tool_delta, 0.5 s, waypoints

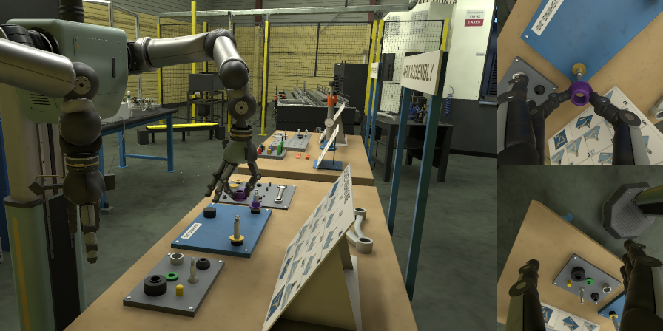R -316 351 749, -1 100 1, -45 -1 89, 126, tips 0 -75 145, 23 74 147, 0 74 147, -23 74 147. L -14 334 1038, 0 100 2, 89 -1 45, 24, tips 0 21 144, 23 -83 143, 0 -21 147, -23 -79 145. Base. Camera 499, 1 24 97, 100 -3 0

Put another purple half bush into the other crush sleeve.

R499501500500500500500i500500500m500500500r500500500 L492496513500500500485t500486495i500500500m500525490r500500500 B500500500
